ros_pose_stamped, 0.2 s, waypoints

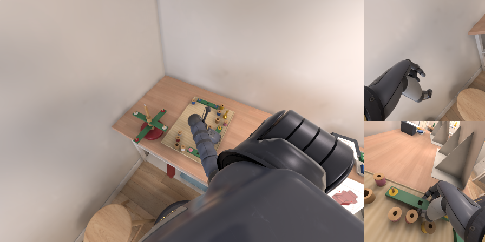R 299 -460 29, 8 -28 -96, -96 -26 0, 15, tips 15 24 124, 16 65 125, 7 44 69, -9 40 61, -21 40 55. L 341 405 256, 26 0 -97, -97 0 -26, 26, tips 15 -18 124, 15 -75 126, 7 -44 74, -10 -40 66, -22 -39 60. Base. Head -40 54. Camera 106 -47 781, 45 -38 -81, -64 -77 0
right_pose: {position: {x: 0.2991, y: -0.4596, z: 0.0290}, orientation: {x: 0.787, y: -0.600, z: 0.117, w: 0.089}}
right_gripper: {position: 0.0150}
right_thumb: {thumb_x: 0.0152, thumb_y: 0.0243, thumb_z: 0.1244}
right_index: {index_x: 0.0159, index_y: 0.0649, index_z: 0.1253}
right_middle: {middle_x: 0.0066, middle_y: 0.0436, middle_z: 0.0688}
right_ring: {ring_x: -0.0094, ring_y: 0.0398, ring_z: 0.0609}
right_little: {little_x: -0.0211, little_y: 0.0396, little_z: 0.0550}
left_pose: {position: {x: 0.3413, y: 0.4049, z: 0.2564}, orientation: {x: -0.701, y: 0.701, z: -0.095, w: 0.092}}
left_gripper: {position: 0.0263}
left_thumb: {thumb_x: 0.0151, thumb_y: -0.0184, thumb_z: 0.1244}
left_index: {index_x: 0.0146, index_y: -0.0755, index_z: 0.1256}
left_middle: {middle_x: 0.0065, middle_y: -0.0438, middle_z: 0.0743}
left_ring: {ring_x: -0.0100, ring_y: -0.0399, ring_z: 0.0658}
left_little: {little_x: -0.0217, little_y: -0.0389, little_z: 0.0598}
base: {forward: 0.0000, left: 0.0000, turn_left: 0.000}
head: {pan: -0.698, tilt: 0.942}

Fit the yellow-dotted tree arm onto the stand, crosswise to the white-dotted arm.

right_pose: {position: {x: 0.3045, y: -0.4519, z: 0.0640}, orientation: {x: 0.807, y: -0.572, z: 0.120, w: 0.085}}
right_gripper: {position: 0.0000}
right_thumb: {thumb_x: 0.0172, thumb_y: 0.0373, thumb_z: 0.1214}
right_index: {index_x: 0.0169, index_y: 0.0540, index_z: 0.1223}
right_middle: {middle_x: 0.0066, middle_y: 0.0436, middle_z: 0.0658}
right_ring: {ring_x: -0.0095, ring_y: 0.0399, ring_z: 0.0587}
right_little: {little_x: -0.0210, little_y: 0.0406, little_z: 0.0538}
left_pose: {position: {x: 0.3415, y: 0.4051, z: 0.2564}, orientation: {x: -0.701, y: 0.701, z: -0.095, w: 0.091}}
left_thumb: {thumb_x: 0.0150, thumb_y: -0.0185, thumb_z: 0.1243}
left_index: {index_x: 0.0145, index_y: -0.0752, index_z: 0.1256}
left_middle: {middle_x: 0.0065, middle_y: -0.0440, middle_z: 0.0738}
left_little: {little_x: -0.0214, little_y: -0.0388, little_z: 0.0598}
head: {pan: -0.696, tilt: 0.941}
